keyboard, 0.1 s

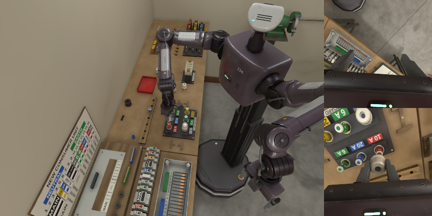R -14 1104 833, 0 100 0, -45 0 -89, 33. L 283 780 259, 0 100 0, 43 0 -90, 110. Base. Camera 1249, -4 77 63, 100 5 0

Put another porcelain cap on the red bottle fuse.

R> f3 s1 q1 x33
